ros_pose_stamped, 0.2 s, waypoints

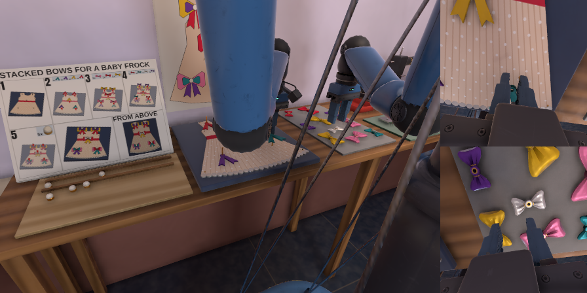R 360 -333 61, 0 0 -100, 0 -100 0, 37. L 370 -58 65, -1 0 -100, -3 -100 0, 14. Base. Camera -182 334 389, 80 -33 -50, -39 -92 -1
right_pose: {position: {x: 0.3598, y: -0.3329, z: 0.0614}, orientation: {x: -1.000, y: 0.000, z: -0.002, w: 0.000}}
right_gripper: {position: 0.0366}
left_pose: {position: {x: 0.3702, y: -0.0580, z: 0.0652}, orientation: {x: -1.000, y: 0.017, z: 0.005, w: 0.000}}
left_gripper: {position: 0.0137}
base: {forward: 0.0000, left: 0.0000, turn_left: 0.000}

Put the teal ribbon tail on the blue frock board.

left_pose: {position: {x: 0.3676, y: -0.0709, z: 0.0603}, orientation: {x: -1.000, y: 0.017, z: 0.005, w: -0.001}}
left_gripper: {position: 0.0000}
base: {forward: 0.0001, left: -0.0001, turn_left: 0.000}
